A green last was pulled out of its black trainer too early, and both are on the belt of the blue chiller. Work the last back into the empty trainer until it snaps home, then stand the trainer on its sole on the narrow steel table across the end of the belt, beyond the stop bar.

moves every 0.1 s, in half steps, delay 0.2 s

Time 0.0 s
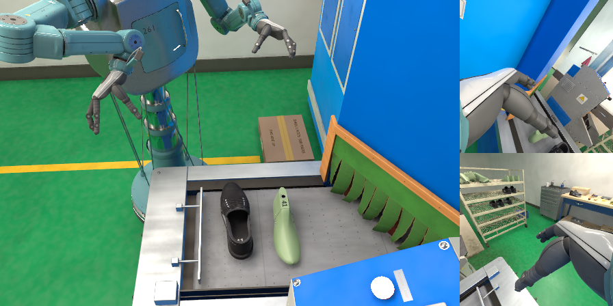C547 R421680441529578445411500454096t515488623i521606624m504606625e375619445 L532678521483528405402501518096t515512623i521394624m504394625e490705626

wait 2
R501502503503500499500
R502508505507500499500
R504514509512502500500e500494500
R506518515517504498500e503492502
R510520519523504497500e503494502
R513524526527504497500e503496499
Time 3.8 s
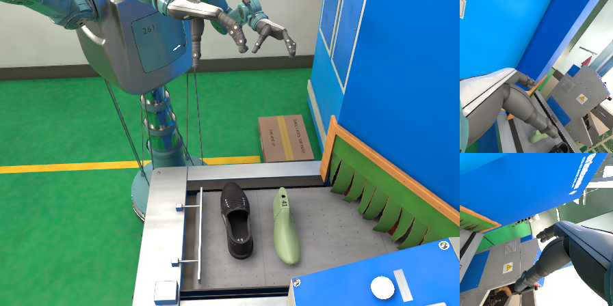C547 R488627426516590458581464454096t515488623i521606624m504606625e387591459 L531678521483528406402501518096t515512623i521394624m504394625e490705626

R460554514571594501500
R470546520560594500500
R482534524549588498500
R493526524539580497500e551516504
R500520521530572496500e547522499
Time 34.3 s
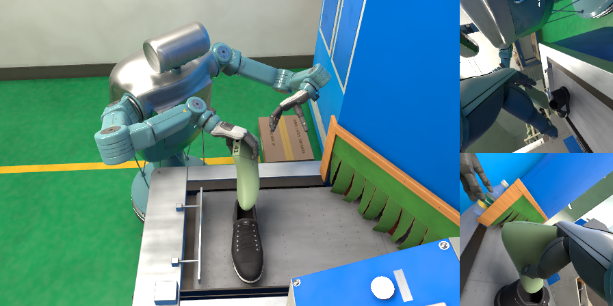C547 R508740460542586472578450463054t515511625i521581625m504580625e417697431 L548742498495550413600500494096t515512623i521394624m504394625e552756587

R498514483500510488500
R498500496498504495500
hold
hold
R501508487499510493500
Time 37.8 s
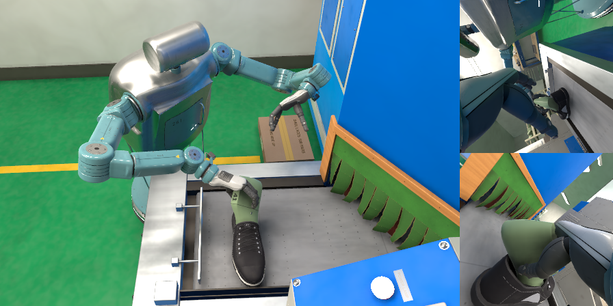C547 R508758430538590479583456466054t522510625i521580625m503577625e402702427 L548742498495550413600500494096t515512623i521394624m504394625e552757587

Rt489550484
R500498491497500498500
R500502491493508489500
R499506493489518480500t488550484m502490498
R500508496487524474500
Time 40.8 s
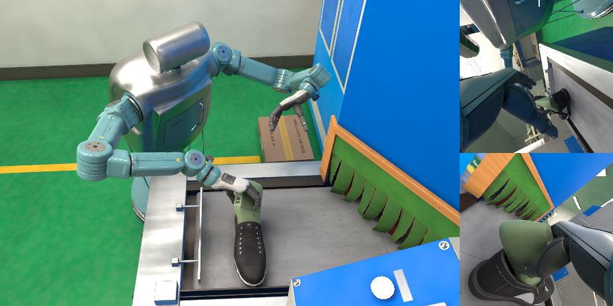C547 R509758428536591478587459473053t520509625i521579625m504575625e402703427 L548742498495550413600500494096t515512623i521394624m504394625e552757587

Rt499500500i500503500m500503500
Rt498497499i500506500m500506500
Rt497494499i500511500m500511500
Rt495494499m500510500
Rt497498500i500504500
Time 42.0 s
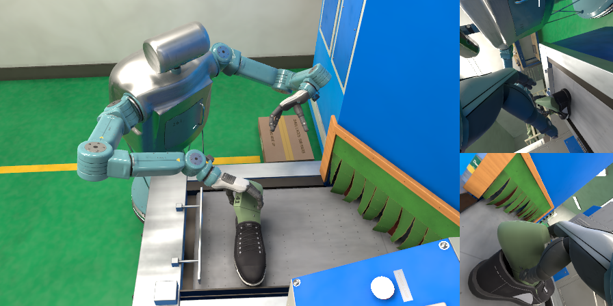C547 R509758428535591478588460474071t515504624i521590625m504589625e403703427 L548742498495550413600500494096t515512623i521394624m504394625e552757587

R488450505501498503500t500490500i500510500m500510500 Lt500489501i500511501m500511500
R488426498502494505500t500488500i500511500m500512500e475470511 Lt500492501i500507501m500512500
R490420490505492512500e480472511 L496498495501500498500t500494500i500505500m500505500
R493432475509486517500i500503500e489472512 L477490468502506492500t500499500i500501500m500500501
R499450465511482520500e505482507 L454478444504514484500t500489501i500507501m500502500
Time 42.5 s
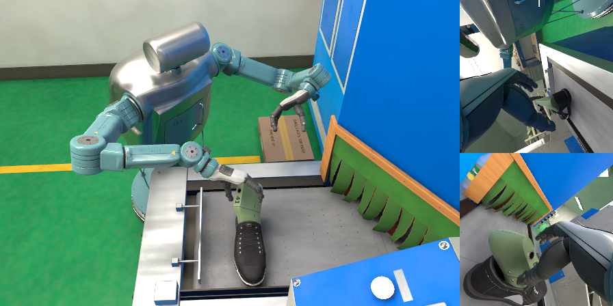C547 R506743427531593482591466477095t515492624i521602625m504602625e398697429 L547742497495550414600499494082t515502624i521404626m504405625e552757587

R504480456514478524500 L441472430505518480500t500498500i500501500
R509504457514478524500 L440470427505518480500t500494500i500503500m500501499
R510524455512478523500 L441472430505516480500t500485500i500510500m500505500
R511538449512478523500 L441474430505516480500t500502500i500500499m500501500
R514552446512478523500 L440482427504516481500
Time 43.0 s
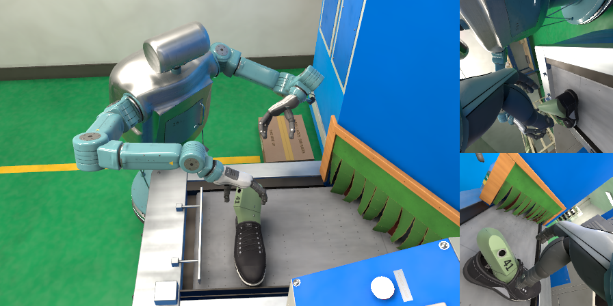C547 R507742416512599497599488492096t515491624i521602625m504602625e405698429 L532735479492555417596482478064t515490625i521413626m504409625e552747566

R515558449511480520500 L441492425503514483500m500498500
R509540468506486513500 L445512427502510488500e472472436
R502514488 L448532429500508491500
R499500497500500500500 L454548435
L460554441
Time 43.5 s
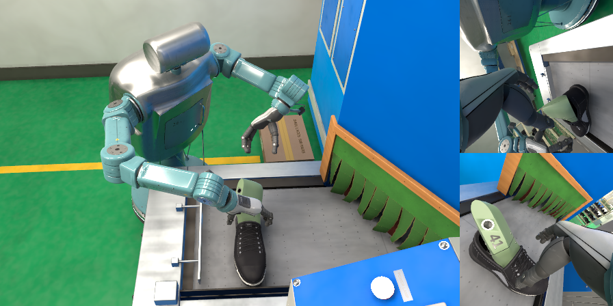C547 R509751408500600505600500504096t515491624i521602625m504602625e419707428 L518736461490559420590471468076t515498625i521408625m504407625e545739546

L478538462
R500498500
hold
hold
hold
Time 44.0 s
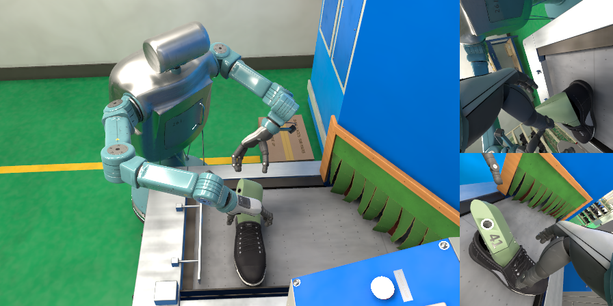C547 R509751408500600505600500504096t515491624i521602625m504602625e419707428 L513744453490558419590471468076t515499625i521408625m504407625e541742541

hold
hold
L500500500
R500498500
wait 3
R502524501 L497518477499500497500
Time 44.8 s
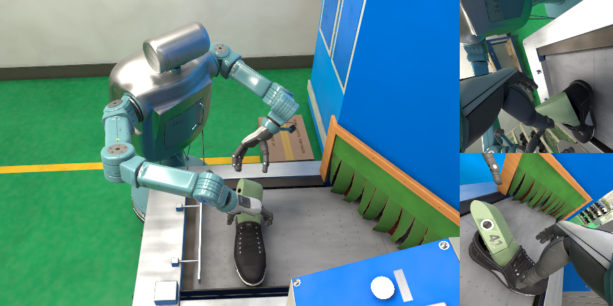C547 R509751408500600505600500504096t515491624i521602625m504602625e419707428 L513744453490558419590471468076t515499625i521408625m504407625e541742541

R504546505500502500500e497510498 L495538456500502496500
R503556506 L492548445500504496500
R503548506 L494544446498502495500
R502544505500502500500 L494540450498502495500
R501538503 L495538456498502495500e476486473
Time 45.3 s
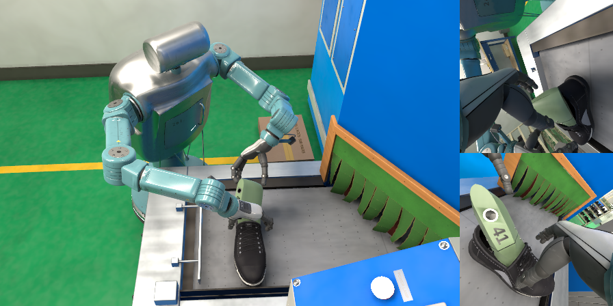C547 R510761409500600505600500503096t515491624i521602625m504602625e418710427 L512752443490558419589468466076t515499625i521408625m504407625e535742535

R500534504 L496528463e486480480
R500530504 L497520473e490478485
R501520503 L498518476e489482487
R500506500 L498516478e487482486
L499508486
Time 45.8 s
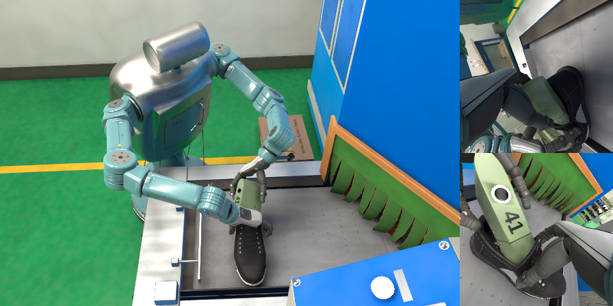C547 R510769410500600505600500502096t515491624i521602625m504602625e418713427 L510760433491558419587466466076t515499625i521408625m504407625e530737530

hold
L500500500
hold
Rt500505500i500497500m500496500 Lt500499500i500505501m500503500
Rt500510500i500491500m500491500 Lt500493500i500510501m500508500
Rt500514500i500488500m500487500 Lt500490500i500513500m500512500
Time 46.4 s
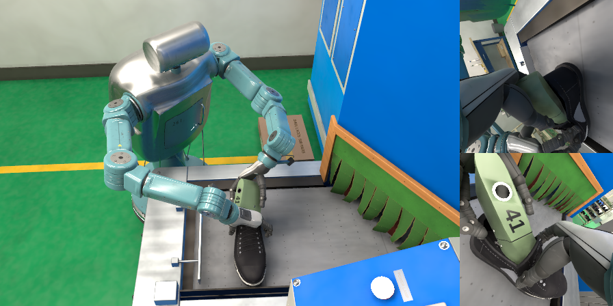C547 R510769410500600505600500502094t515492624i521601625m504601625e418713427 L510761432491558419587466466075t515499625i521408625m504408625e529736528

Rt500513500i500489499m500487500 Lt500490500i500511500m500512500
Rt500500501i500489500m500497501 Lt500491500i500502500m500512500
Rt500511501i500496501m500497500 Lt500502500m500502500
Rt501531499i499486501m500491500 Lt501484499i500511499m500504499
Rt502550491i499475498m500485498 Lt502466494i499523496m500510497
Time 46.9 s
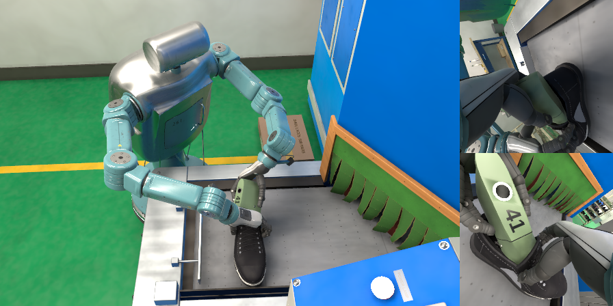C547 R510769410500600505600500502077t516499624i521590626m504593625e418713427 L510761432491558419587466466058t515492625i521418626m504419626e529736528

Rt503553489i499470497m500482498 Lt504453486i499531492m500515495
Rt502551489 Lt504455487
Ri499470497m501482498 Lt504453485i499533491m501518495
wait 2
R502492497 L500502500
R501482494503500499500 L500504500
R500472491504500500500
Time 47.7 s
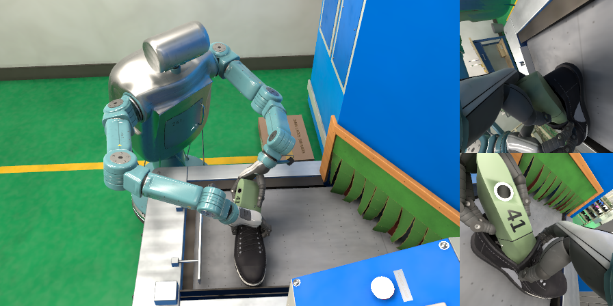C547 R510769410500600505600500502074t517503625i522590626m504593625e418713427 L510761432491558419587466466054t515489625i521419625m504420625e529736528

R501466489505500498500 L500504500
R503462486505500498500
R501468487t504549485i498462492m500481497
R500494496503500502500t500481504i501504500m500498502
Rt498464509i501521502m500507502
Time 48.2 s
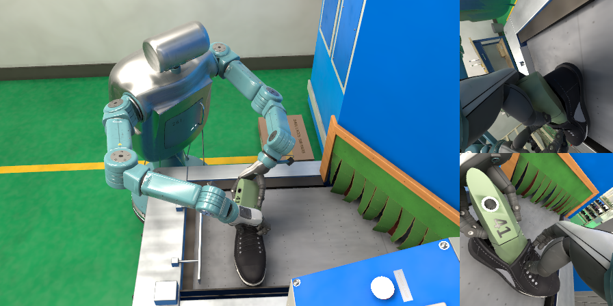C547 R510762408500600509600500502003t518550615i520561623m505574623e420712428 L510761432491558419588466466054t514489625i520420625m504420625e529736528

Ri501521503
Ri500509501
hold
L500500500
Lt506453485
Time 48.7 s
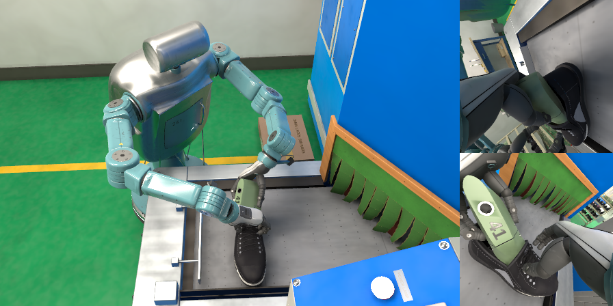C547 R510761407500600510600500502051t516515624i521580625m504580625e420712428 L510761432491558419588466466054t514489625i520420625m504420625e529736528

hold
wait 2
R500486484t500496500i500504500m500503500 L499502493501490510500
R501470466t500491500i500509500m500509500 L498504487503482520500e504502505
R500464459498500499500t500486500i500514500m500514500 L496506482502476524500e506500506
R500468459t500483500i500516500m500517500 L495506476502476524500e503500502
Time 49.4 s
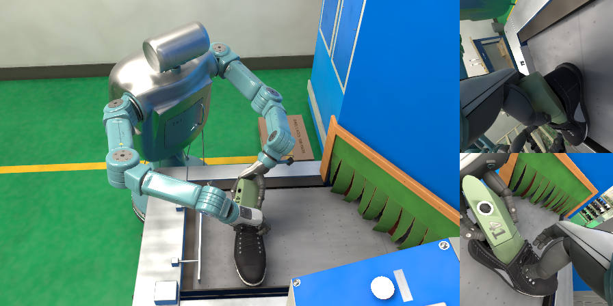C547 R510758404500600510600500502059t515510624i521584626m504584625e422712428 L510761431492558419591471471054t512489624i521420625m505419625e530737529

R500482472t500485499i500515499m500515500 L496508470504474525500t509454486e498502499
Ri500509499 L501510466502474524500e498502496
L503512467500480516500
Rt500498500
L508512474
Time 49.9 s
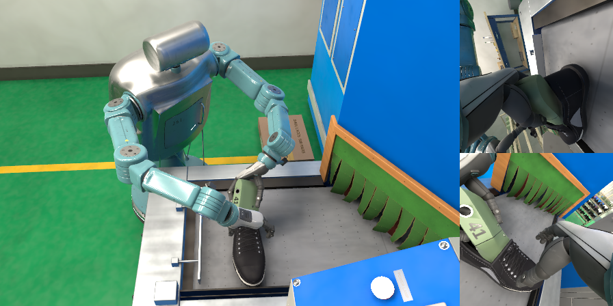C547 R510753399500600509600500502096t515491623i521604625m504603625e426711430 L508761430494560420598489485053t504487623i523420625m507417625e532736531

hold
hold
hold
R502506492
R503508490
R503510490
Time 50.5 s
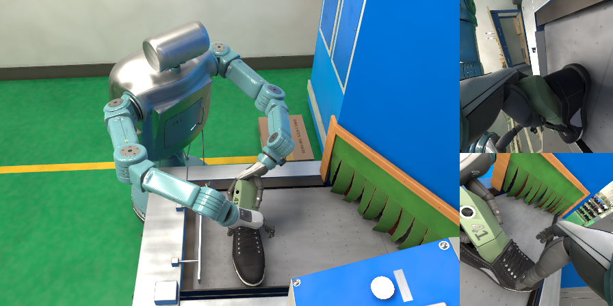C547 R510753399500600509600500502096t515490624i521604625m504604625e426711430 L508761430494560420598490485053t504487623i523420625m507417625e533737531

hold
hold
hold
L509514473497500494500
L509516473495510484500e478476478
L509516473494514478500e476466477
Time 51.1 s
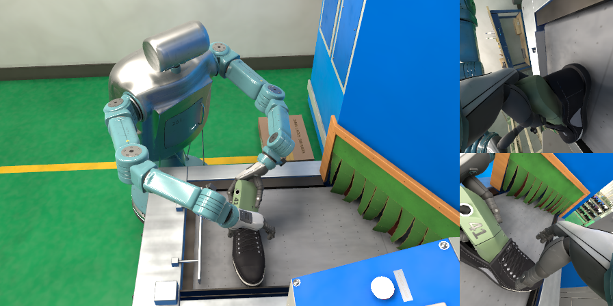C547 R510754398500600509600500502096t515490624i521604625m504604625e427712430 L508761430494560420598489485053t504487623i523420625m507417625e532736531

L509516475495514476500e474468476
L507510483495516476500e475472479
L507512483495518476500e472474477
L510514483495518476500e472480480
R500504496 L510516483496518475500e467486477
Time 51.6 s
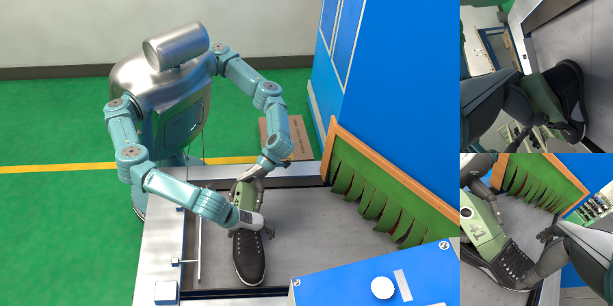C547 R510754398500600509600500502096t515490624i521604625m504604625e427712430 L509762429492558419590469470054t514488624i521419625m505419625e529728527

L509518484496520475500e467490477
L511520485496520475500e468490480
L511520485496514482500t499456486
hold
hold
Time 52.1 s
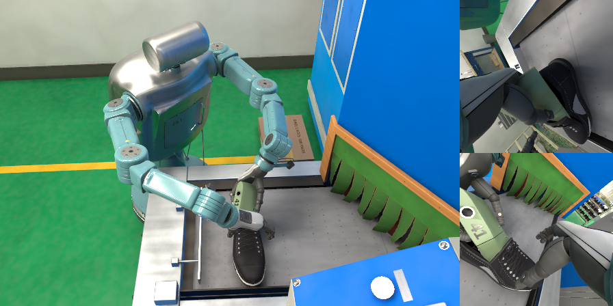C547 R510754398500600509600500502096t515490624i521604625m504604625e427712430 L509761428489556418577452457053t524486624i517417625m503421624e525724524

L509520484502492505500
L510520483503482515500
L508520482503478523500
L505520480502476524500
L504518477501476526500
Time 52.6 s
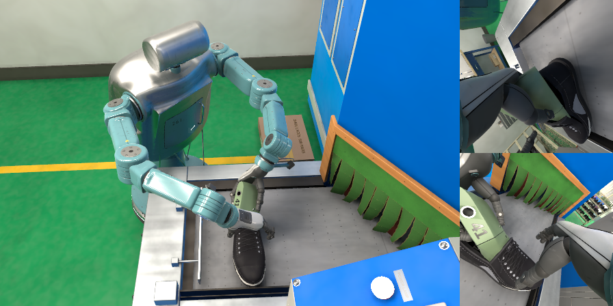C547 R510754398500600509600500502096t515490624i521604625m504604625e427712430 L509761428491556418583459462053t521487624i519417625m504419624e527726526

L502516476501474526500
L502514476501474526500t504456486e504512505
L501512478501472526500e506510506
L502510476502472529500e504516505
L502510476501472531500e504528505
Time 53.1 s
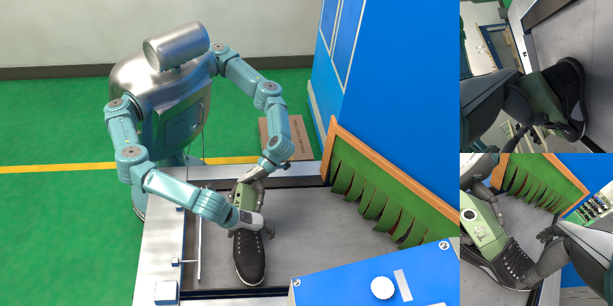C547 R510754398500600509600500502096t515490624i521604625m504604625e427711430 L509762427494557418596480479054t509487623i522418625m506417625e531730529

L502508476501472531500
L502508476502474529500
L502510476503480520500
Lt515455487i498530492
hold
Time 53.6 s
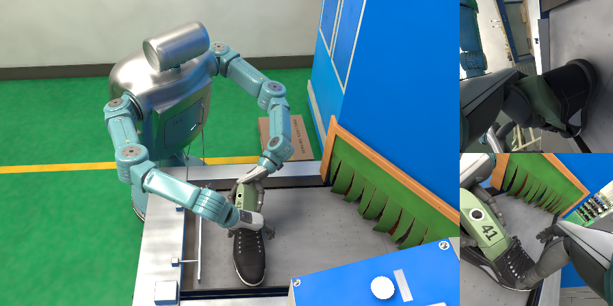C547 R510754398500600509600500502096t515490624i521604625m504604625e427712430 L509762426497558418600503499053t501488622i523421625m507418624e535734533

hold
L505512480498504492500
L506514478497514480500
L504514477496518475500e468478468
L506514478496518475500e467476470
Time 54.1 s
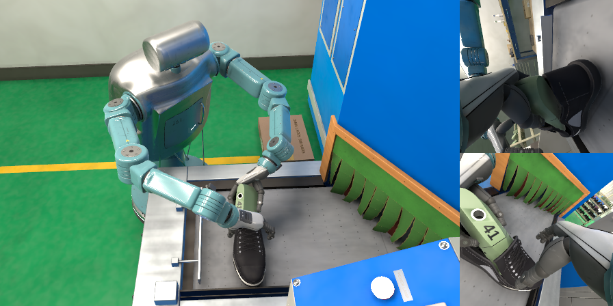C547 R510754398500600509600500502096t515490624i521604625m504604625e427712430 L509762426497557418600496493053t504488623i524421625m507418625e533733532

L507514476495518472500e463480468
L507516476496520470500
L507516476496520470500t509455486
L505516475496520470500
L507518476496520470500
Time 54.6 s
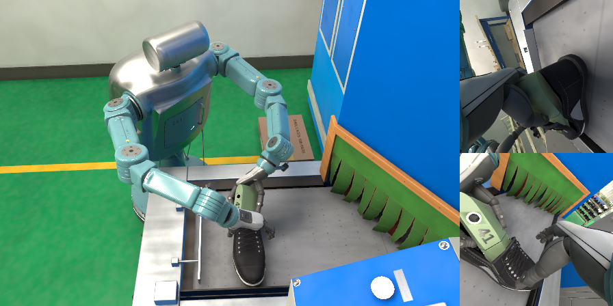C547 R510754398500600509600500502096t515490624i521604625m504604625e427712430 L509762426494555417594474476054t513488624i522418625m505418625e528728527

L506520478495520472500
L506520478496512479500t501456487
hold
hold
L507522479500502496500
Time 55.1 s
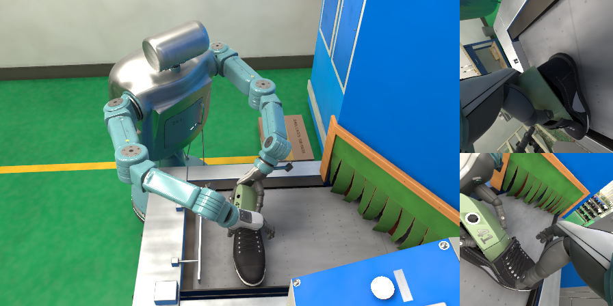C547 R510754399500600509600500502096t515490624i521604625m504604625e427712430 L509762425492554416583456465053t523486623i520417625m504420624e524725524

hold
hold
L506522478501490507500
L504522477501480519500
L504522477500478525500
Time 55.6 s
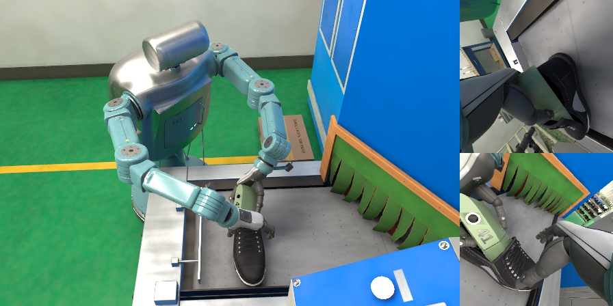C547 R510754399500600509600500502096t515490624i521604625m504604625e427712430 L509762425492554416583457464053t523486624i520417625m504420624e524725524

L500520475500476525500
L500518472501476526500
L498516471500474528500
L499516469499474530500t506455486
L502514471499472530500e502520504
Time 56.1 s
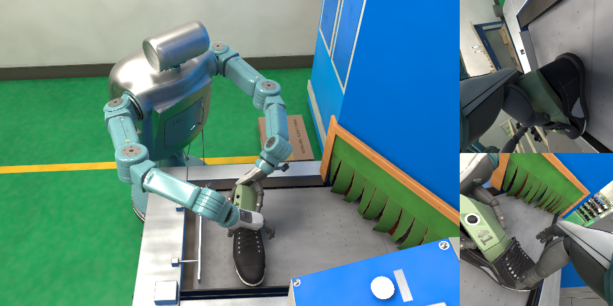C547 R510754398500600509600500502096t515490624i521604625m504604625e427712430 L508763425496554416596479482054t511488624i523419625m506418624e530731528

L502514471501472531500e502518504
L502512471500472532500e501522503
L502514471500472532500
L501514473501472531500
L503516474502480522500
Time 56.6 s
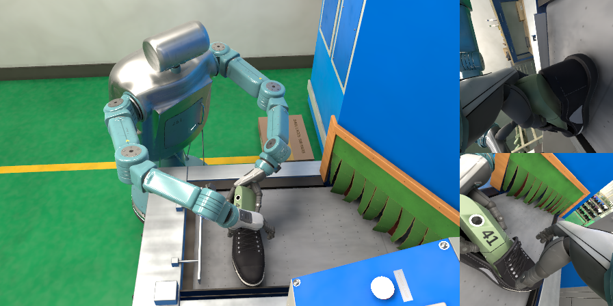C547 R510754398500600509600500502096t515490624i521604625m504604625e427712430 L507762424499554416600501500053t503488623i524422625m507419624e534734533

L506516478
L507516479498494508500t516454488
hold
L507516479499496506500
L507516476498502495500
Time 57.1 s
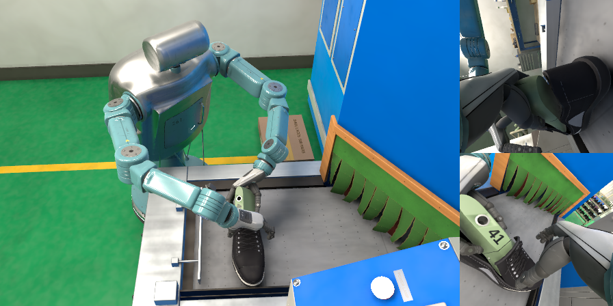C547 R510754398500600509600500502096t515490624i521604625m504604625e427712430 L507762424502555416599510508053t501489622i524423625m507419624e535735534

L507518476498508483500
L505518475498512478500
L506518473500516475500
L507518472500516472500
L506520473500516472500
